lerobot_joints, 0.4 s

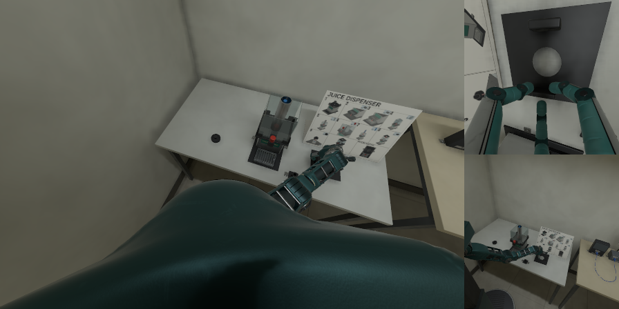R joints 64 38 48 21 -36 162, 391 -529 43, 23 -11 -97, -55 81 -22, 31, tips 0 -24 152, 21 12 153, -21 12 152. Torso joints 636. Base. Camera 94 -10 792, 47 -7 -88, -15 -99 0
{"j1.pos": 63.9, "j2.pos": 38.2, "j3.pos": 47.9, "j4.pos": 21.1, "j5.pos": -35.6, "j6.pos": 162.5, "grip.pos": 21, "thumb_x.pos": 0.0, "thumb_y.pos": -24.4, "thumb_z.pos": 152.3, "index_x.pos": 20.6, "index_y.pos": 11.9, "index_z.pos": 152.6, "middle_x.pos": -20.6, "middle_y.pos": 11.9, "middle_z.pos": 152.3, "t1.pos": 635.9, "forward.pos": 0.0, "left.pos": 0.0, "turn_left.pos": 0.0}

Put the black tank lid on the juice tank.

{"j1.pos": 64.0, "j2.pos": 38.5, "j3.pos": 45.5, "j4.pos": 22.4, "j5.pos": -33.6, "j6.pos": 160.9, "grip.pos": 22, "thumb_x.pos": 0.0, "thumb_y.pos": -24.5, "thumb_z.pos": 152.3, "index_x.pos": 20.8, "index_y.pos": 11.7, "index_z.pos": 152.5, "middle_x.pos": -20.8, "middle_y.pos": 11.9, "middle_z.pos": 152.4, "t1.pos": 635.9, "forward.pos": 0.0, "left.pos": 0.0, "turn_left.pos": 0.0}
